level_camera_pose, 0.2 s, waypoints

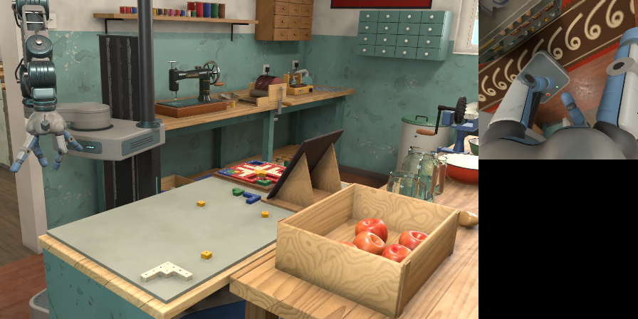R -554 410 1312, 0 100 1, -91 -1 40, 24, tips 0 -21 158, 124 0 138, 0 22 158, -124 0 138. Base. Camera 507, 1 28 96, 100 -3 0
R361603578500600501409499540024t500500500i500500500m500500500r500500500 B500500500

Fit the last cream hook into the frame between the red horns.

R362602578500600500408499540024 B506500497
